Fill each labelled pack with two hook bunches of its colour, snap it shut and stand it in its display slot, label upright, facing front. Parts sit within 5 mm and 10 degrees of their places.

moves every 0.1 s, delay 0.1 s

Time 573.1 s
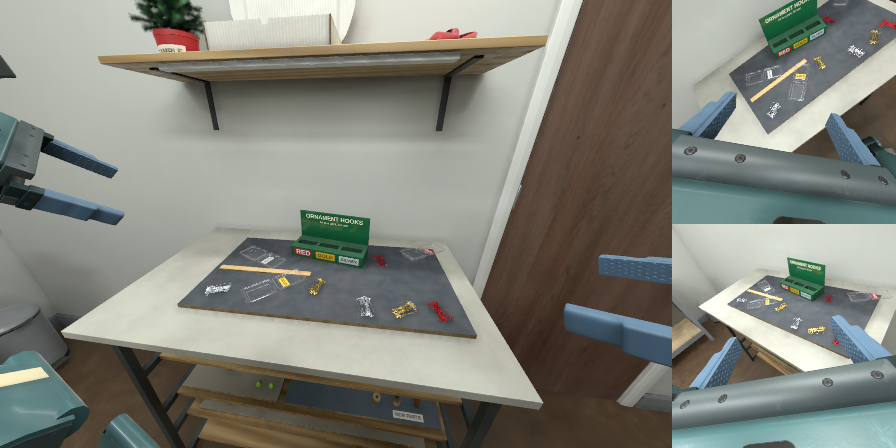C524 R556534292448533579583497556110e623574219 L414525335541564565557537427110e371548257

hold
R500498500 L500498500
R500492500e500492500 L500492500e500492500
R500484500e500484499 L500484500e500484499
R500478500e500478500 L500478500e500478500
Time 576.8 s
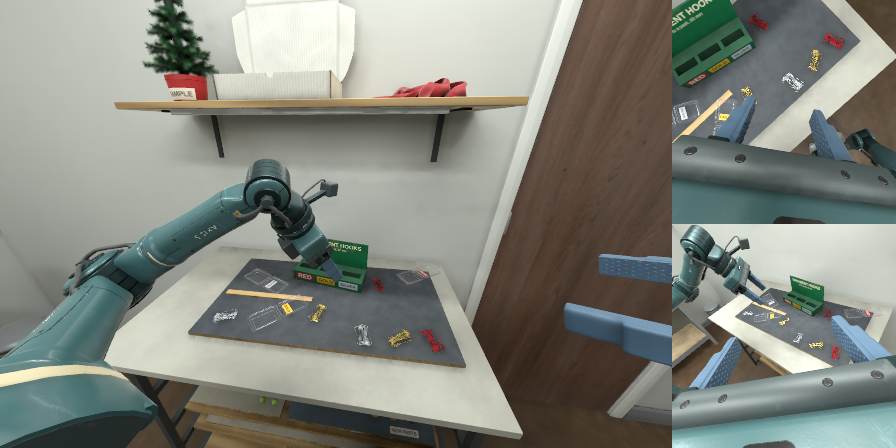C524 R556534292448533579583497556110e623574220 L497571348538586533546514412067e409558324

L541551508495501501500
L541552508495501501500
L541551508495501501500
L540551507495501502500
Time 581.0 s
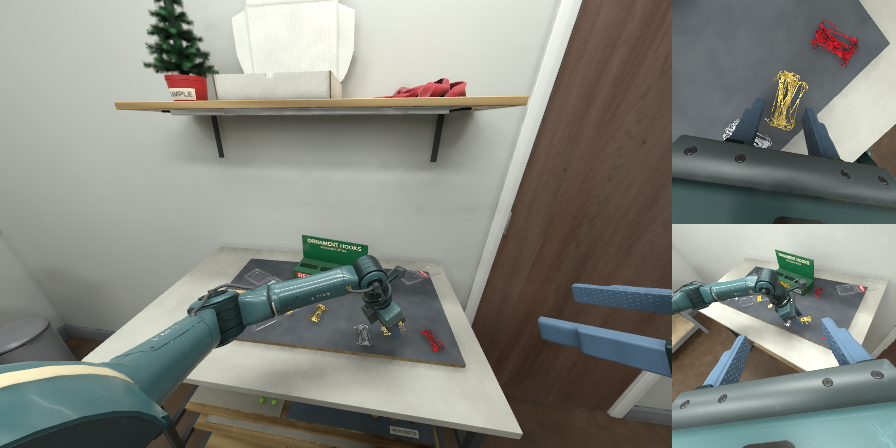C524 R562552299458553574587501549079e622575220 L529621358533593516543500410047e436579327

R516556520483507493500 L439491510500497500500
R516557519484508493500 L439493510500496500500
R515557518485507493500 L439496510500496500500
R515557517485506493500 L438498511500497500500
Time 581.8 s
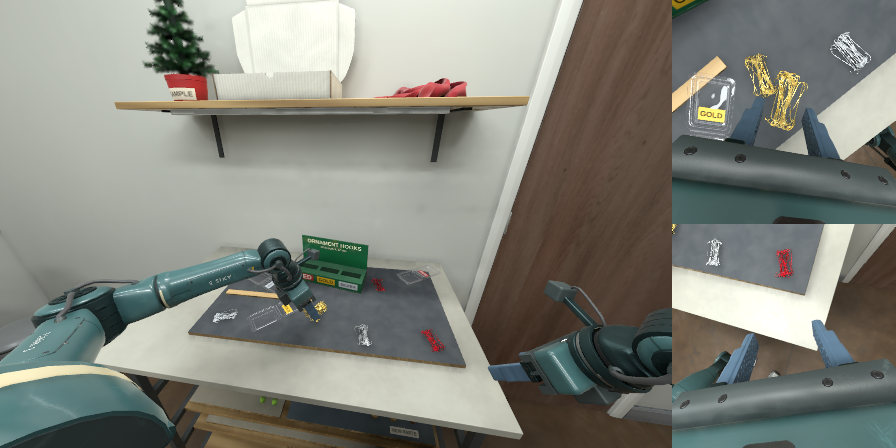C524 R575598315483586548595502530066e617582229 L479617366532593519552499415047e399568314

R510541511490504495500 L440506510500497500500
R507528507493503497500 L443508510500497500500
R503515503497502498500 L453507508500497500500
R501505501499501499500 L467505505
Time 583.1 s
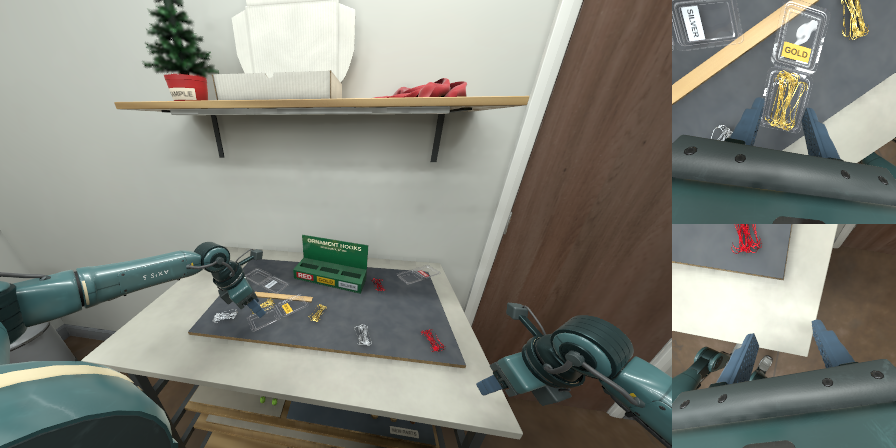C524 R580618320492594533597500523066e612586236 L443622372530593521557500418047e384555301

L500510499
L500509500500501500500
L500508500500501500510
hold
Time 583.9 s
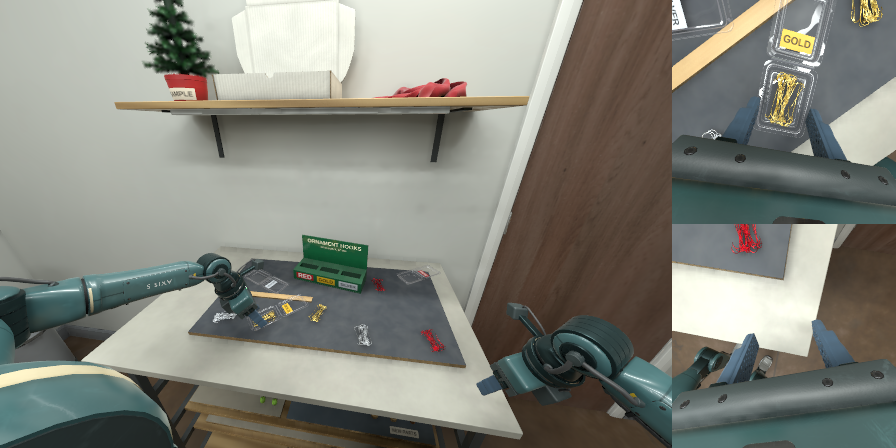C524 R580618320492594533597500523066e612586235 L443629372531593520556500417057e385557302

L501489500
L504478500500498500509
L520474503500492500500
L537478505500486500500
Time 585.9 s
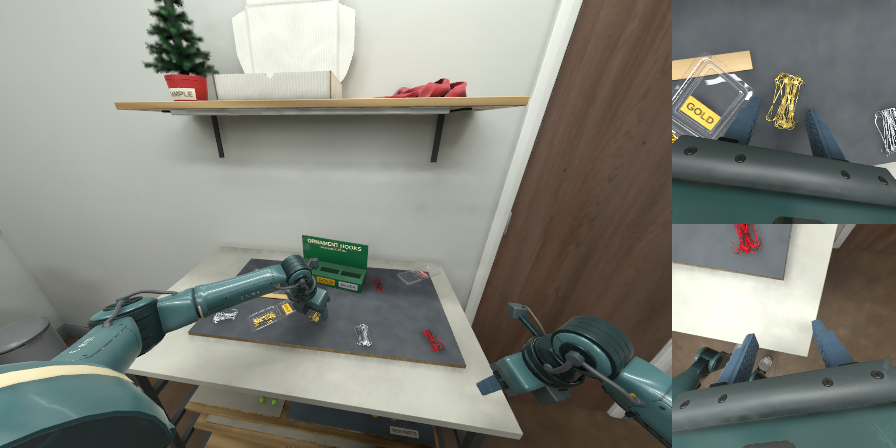C524 R580618320492594533597500523066e612586235 L484632377517594531587500451055e412578319

hold
L500500500500500500490
hold
hold
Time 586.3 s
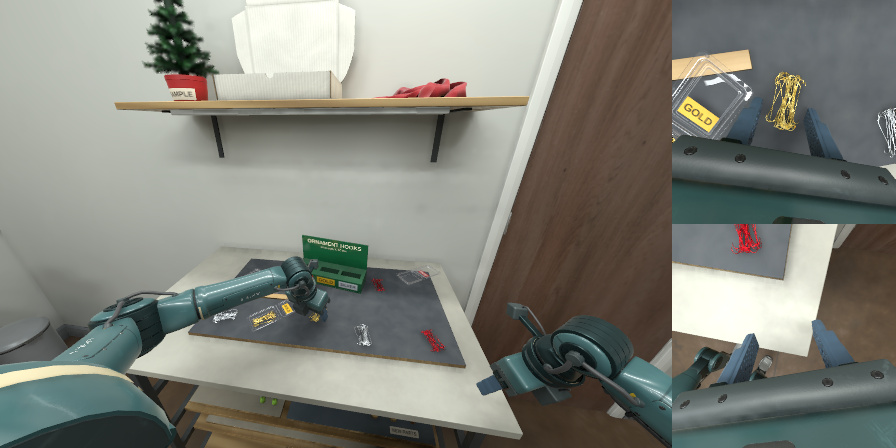C524 R580618320492594533597500523066e612586235 L484633377517594531587500451048e412578319

L500500500500500500496
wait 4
L499488500
L497476499500501500500
L485471498500506500500
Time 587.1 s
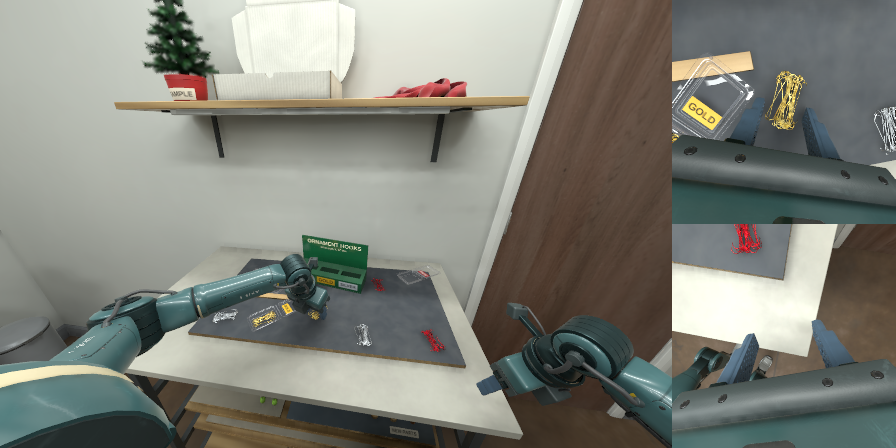C524 R580618320492594533597500523066e612586235 L483627377517593531587500451047e411576319

L470473496500511500500
L455480495500516499500
L446490493499519500500
L443498492500520500500
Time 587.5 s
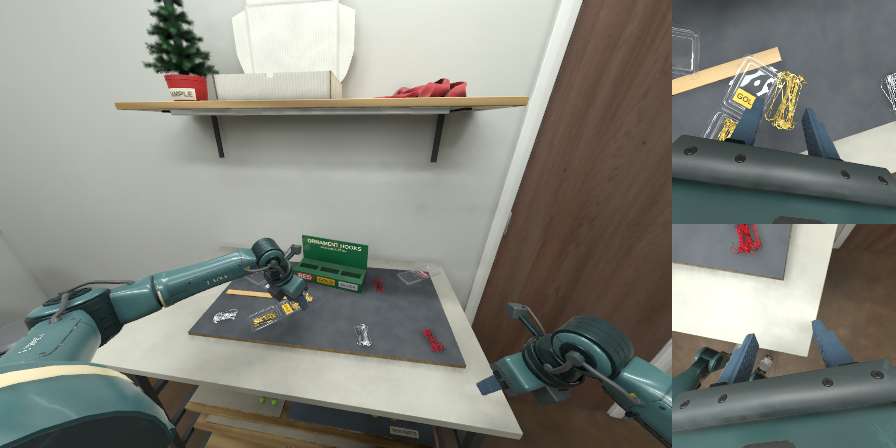C524 R580618320492594533597500523066e612586235 L468619376523593527577500436047e400569315

L445503493500519500500
L455506494500516500500
L469506496500511500500
L484504498500506500500
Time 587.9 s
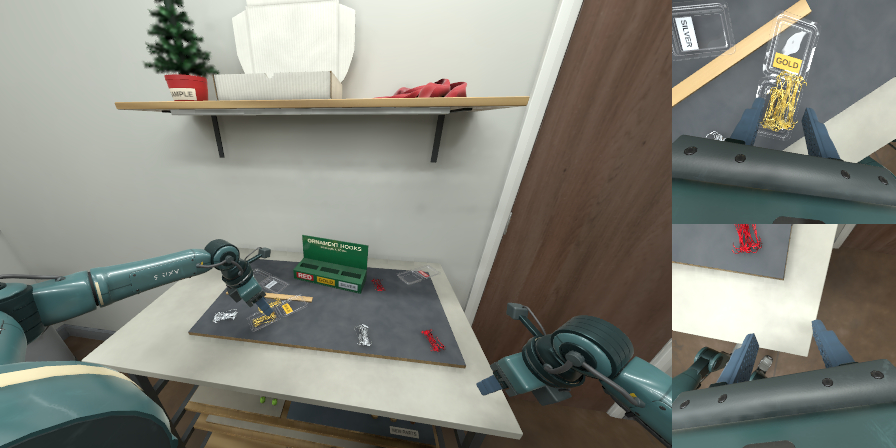C524 R580618320492594533597500523066e612586235 L447621373529593521558500418047e386557304

hold
hold
hold
L498508499
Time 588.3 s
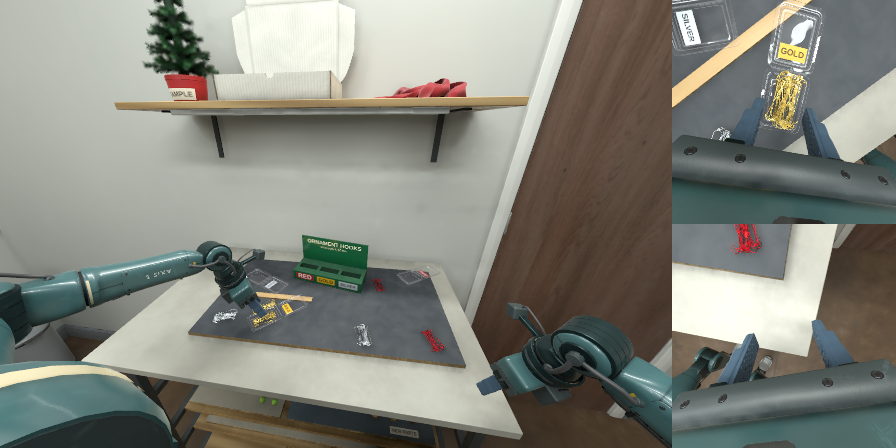C524 R580618320492594533597500523066e612586235 L444621372530593520555500417047e385555302

L497514498
L497514498
L498511499
L499509499
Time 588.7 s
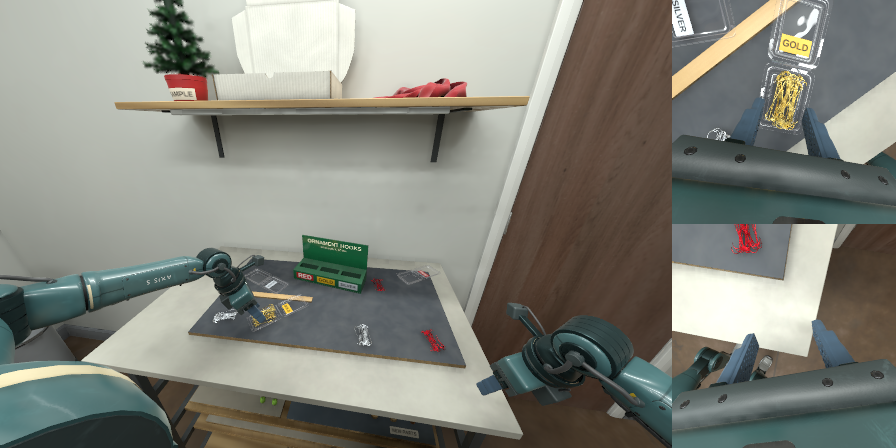C524 R580618320492594533597500523066e612586235 L443626372530593520555500417047e385556302

L500508500500499500510
hold
hold
hold
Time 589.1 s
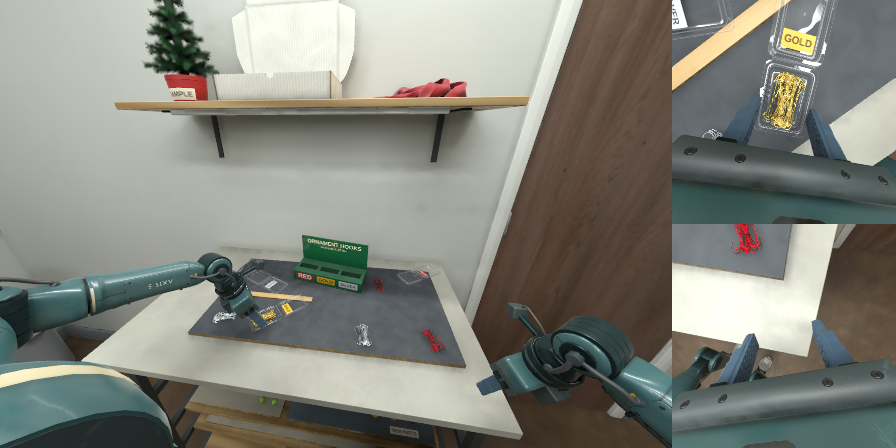C524 R580618320492594533597500523066e612586236 L443629372530593520556500417057e385557302

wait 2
L501490500
L504479499500499500509
L517475496500493500500
L533478494500486501500
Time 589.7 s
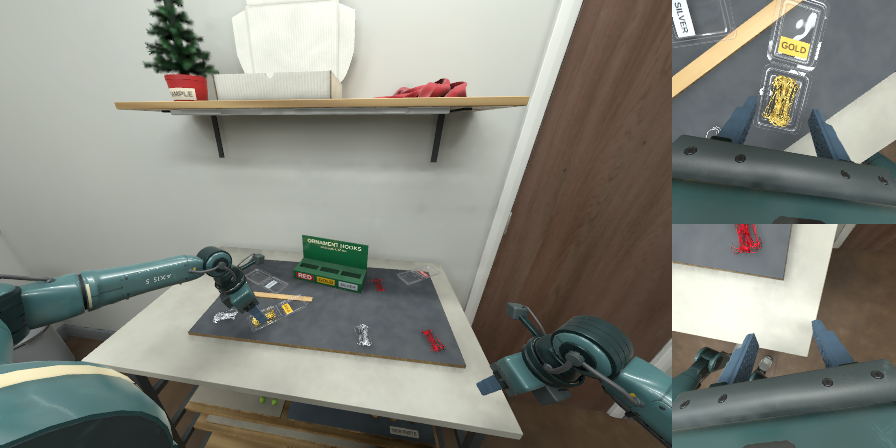C524 R580618320492594533597500523066e612586236 L446622371529593521560500420066e385556302

L546485492500482501500
L552490491500479500500
L554494490500477499500
L555498490499477500500e537527528
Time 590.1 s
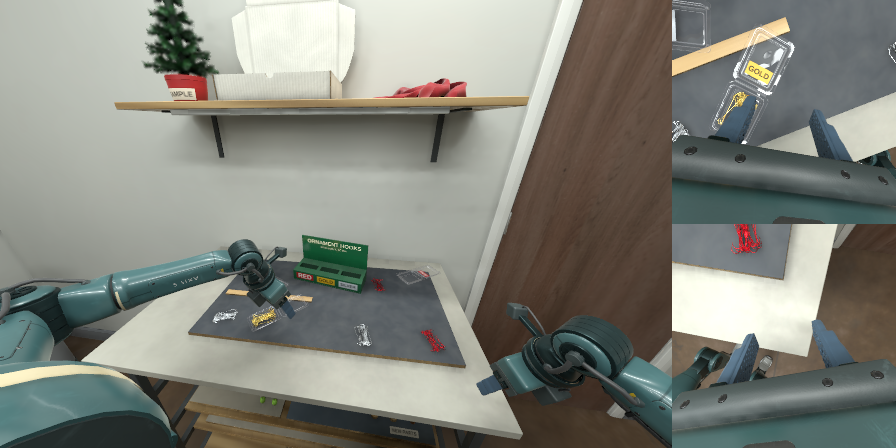C524 R580618320492594533597500523066e612586235 L465617367522594528578500438066e390562307

L555501489499477500500
L556503489500477500500
L555506488500477500500
L554508489500477500500
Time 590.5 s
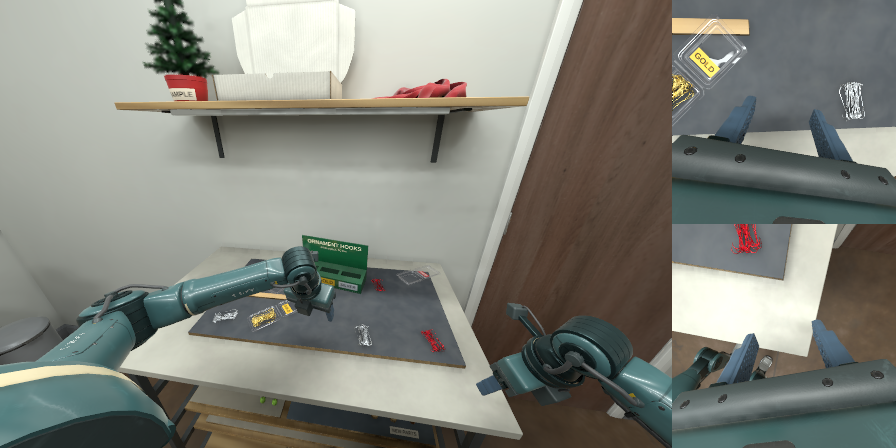C524 R580618320492594533597500523066e612586235 L489617363511594533595500468066e410574319

L553510489500478500500
L549510489500480500500
L540509490500484499500e546506506
L529507493500488499500e532497506
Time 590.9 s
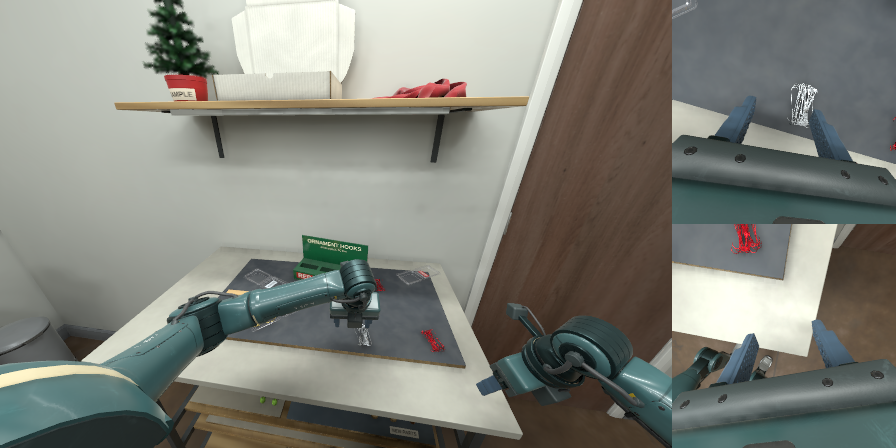C524 R580618320492594533597500523066e612586235 L513622357499594535600500502066e441583326

L515504496500494500500e516496504
hold
hold
hold
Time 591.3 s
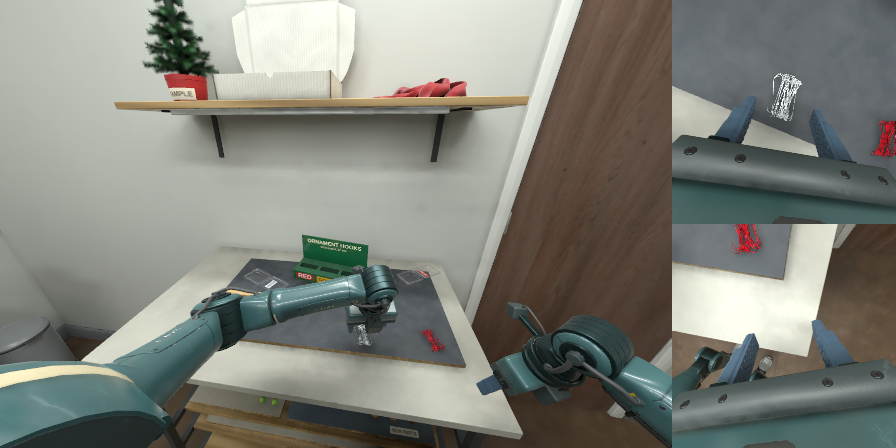C524 R580618320492594533597500523066e612585236 L517623356497594535600500507066e445582327

L500510501
L500519502
L499523502500501500500
L499521502500502500500
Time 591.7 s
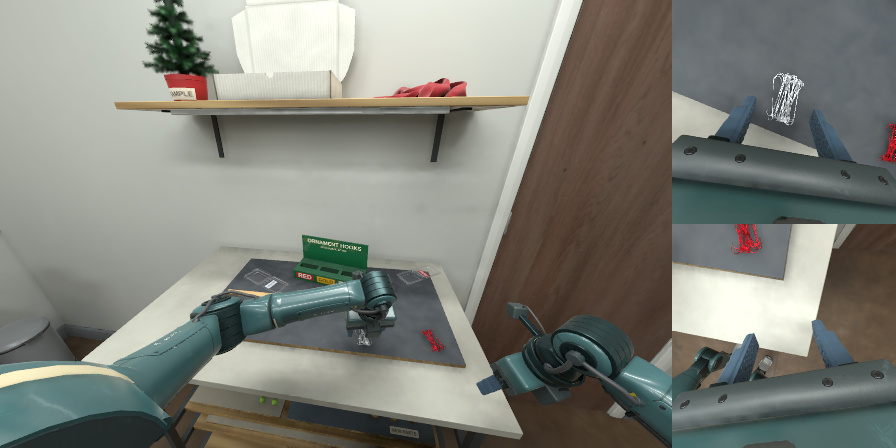C524 R580618320492594533597500523066e612585235 L517628357497594535600500507066e445583326

L499513501
hold
hold
L500500500500500500479
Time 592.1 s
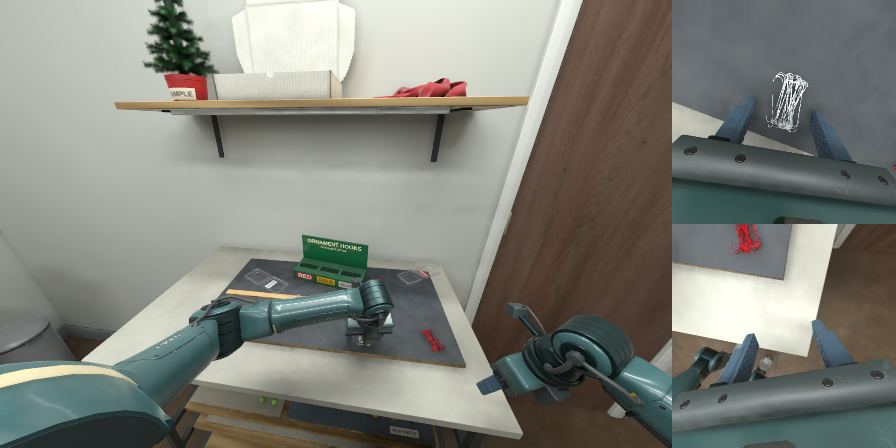C524 R580618320492594533597500523066e612585236 L517632357498594535600500505066e444585325

hold
hold
hold
L500500500500500500496
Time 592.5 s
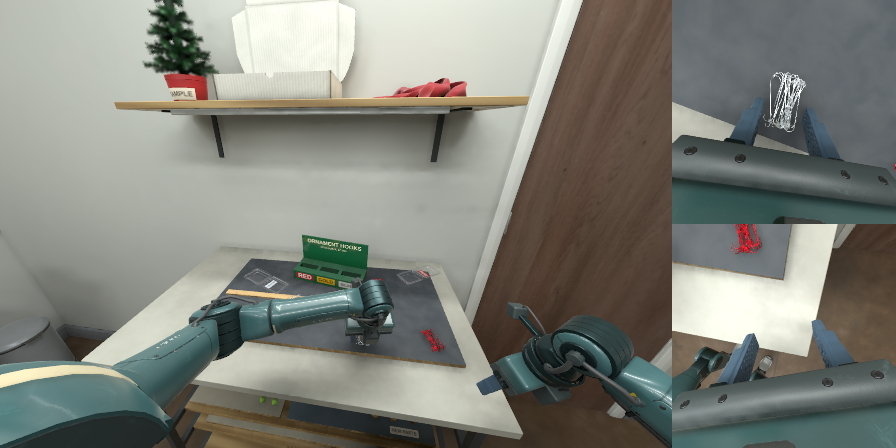C524 R580618320492594533597500523066e612585236 L517633357498594535600500505047e444585325

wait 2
R495499509501500500500 L500490500
R490497520 L500479501500499500500
R483498533501500500500 L498471510500496499500
R479500543502500500500 L496469520500492499500
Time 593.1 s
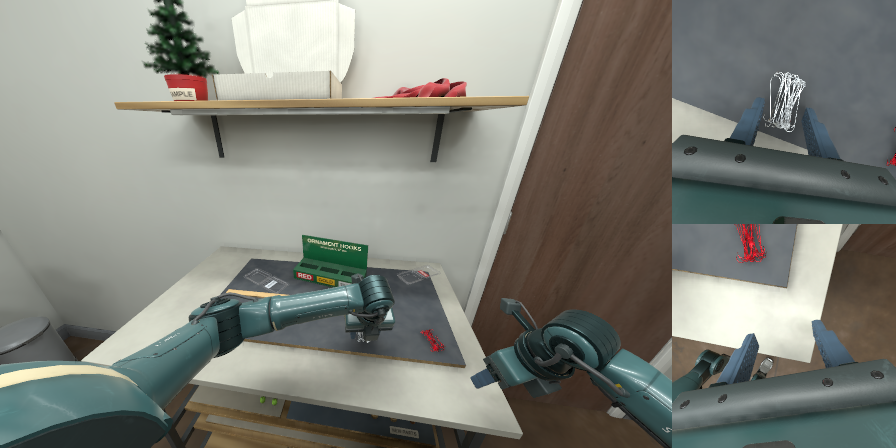C524 R577617325492594534597500523066e610586240 L517628358498594535600500506047e444584326

R476505548503500500500 L493474534500486500500
R477509546 L491481546500481501500
R481511538502500500500 L489488550500480500500
R487510528502500500500 L490493547500481500500
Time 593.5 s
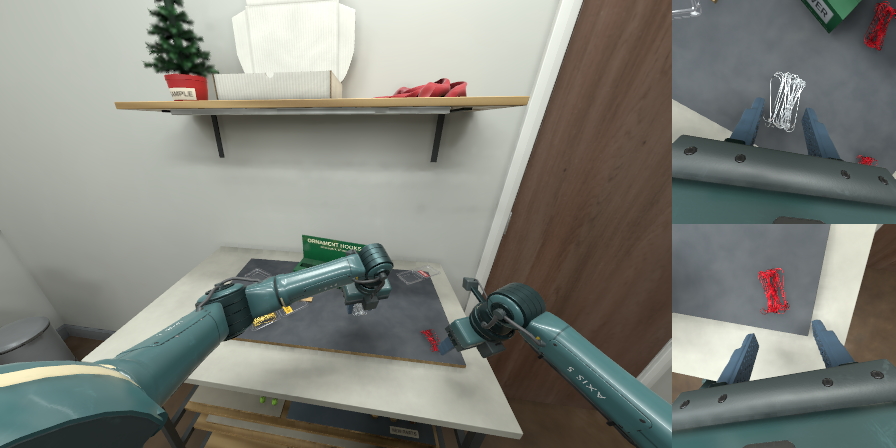C524 R568620344491593536597500523066e598584256 L514617372491594534597500525047e449577329

R493506514 L492498537500485500500
R498501505 L494500526501489500500
L497501514501494500500
hold
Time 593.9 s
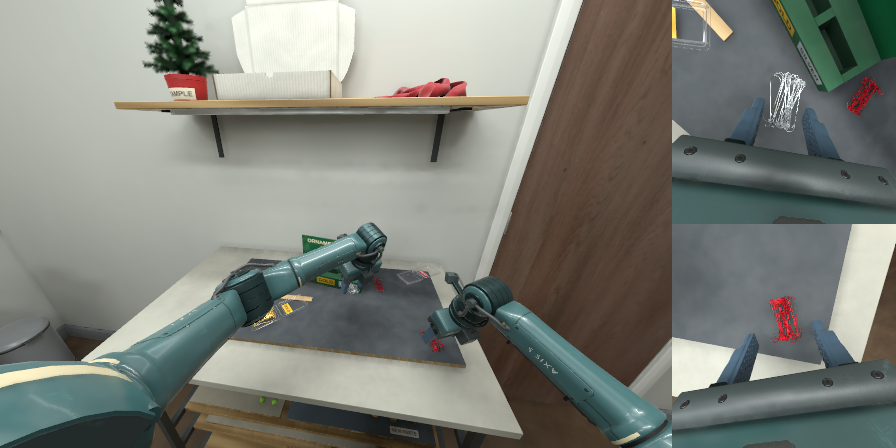C524 R564622352491592537597500523066e593583261 L510615389483594530588500548047e458571331

hold
hold
R500510501500502500500
R499519502500504500500
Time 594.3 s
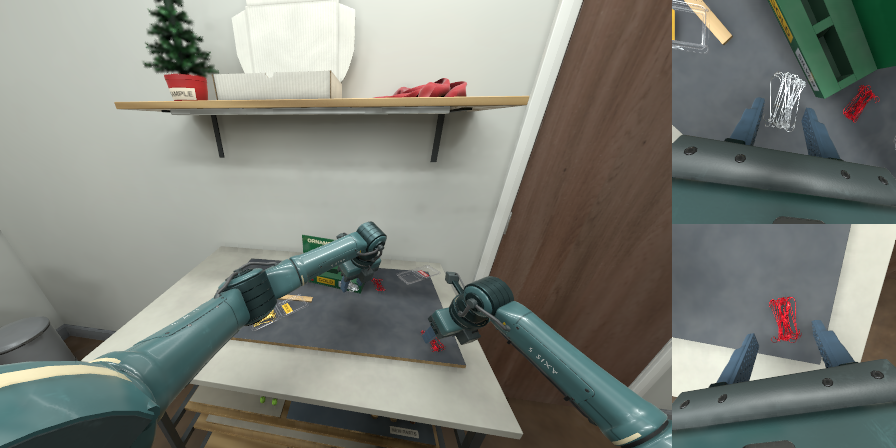C524 R564622352491592537597500523066e593584261 L510615390483594530587500549047e458571331

R498523503501505500500
R498520502501504500500
R499513501500503500500
R500504501
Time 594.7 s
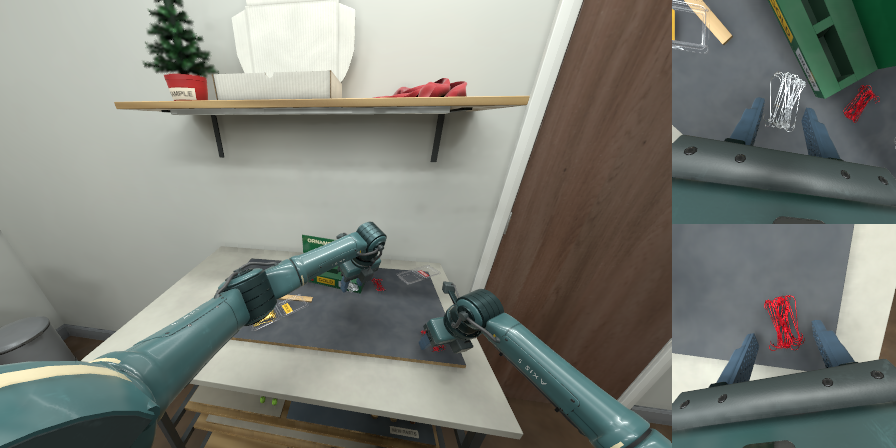C524 R564631353494592538599500517066e590587261 L510615390483594530587500549047e458571331

hold
R500503501500500500479
hold
R501503500500500499500
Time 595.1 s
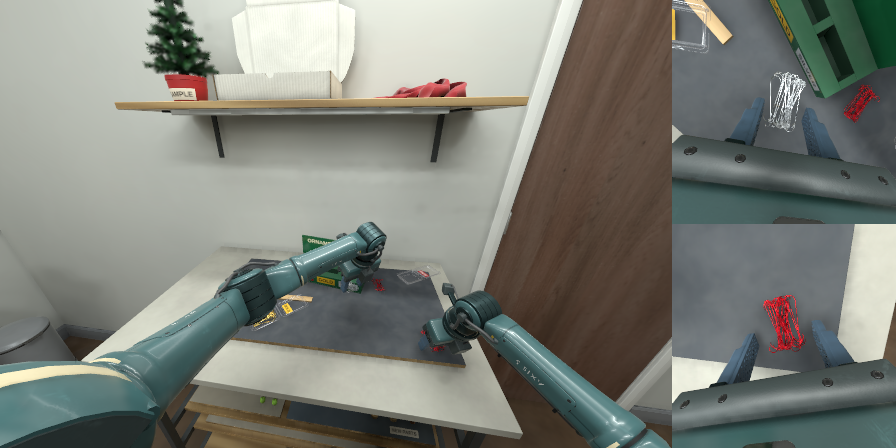C524 R563631353493592538599501516062e590587261 L510615390483594530587500549047e458571331

R503503500
R503503500500500499496
hold
hold
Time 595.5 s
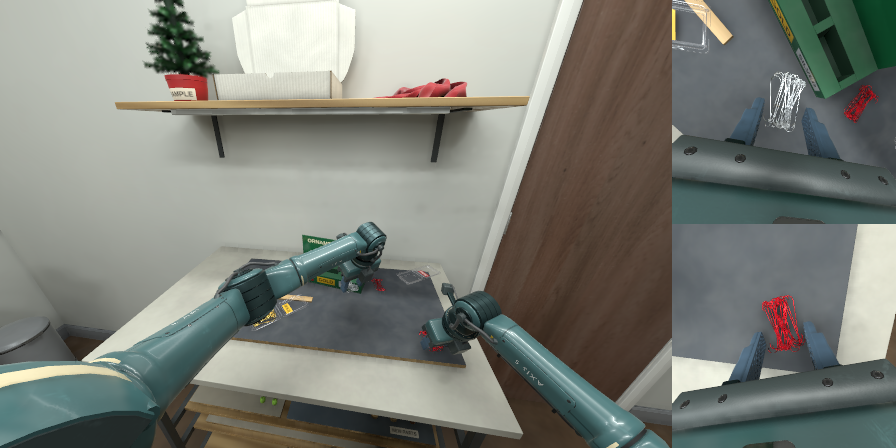C524 R563631353493592539599501516047e590587261 L510615390483594530587500549047e458571331

R502495500 L500491501
R502485500 L500482501
R501473500 L500477500
R501467500e502490505 L500478500
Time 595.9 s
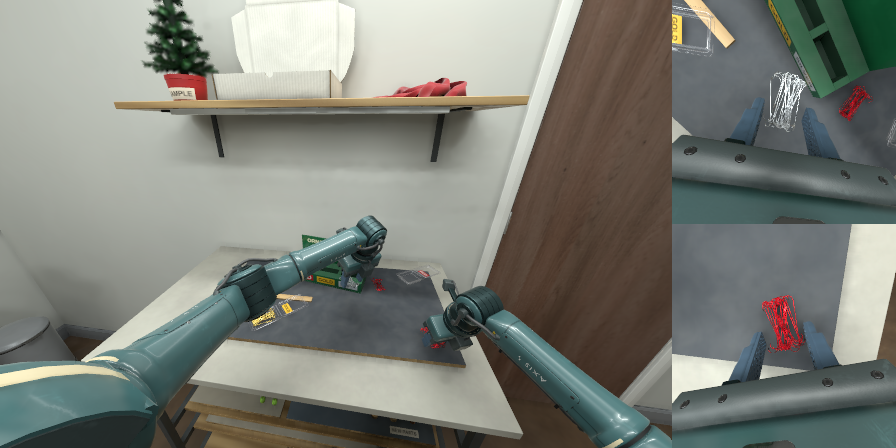C524 R564625353494592539599500516047e591585262 L510609390483594530587500549047e458568332

R500461500 L500486500
R499459501
R500466500499501500500 L500500500
R500475500
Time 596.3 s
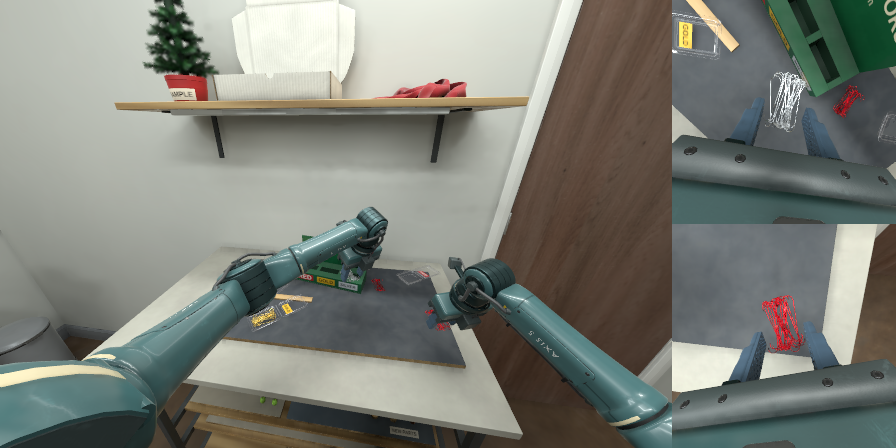C524 R564611353494592539599500516047e592580264 L510606390483594530587500549047e458567332

R500486500500500500500
hold
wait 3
B501500501
B505501508
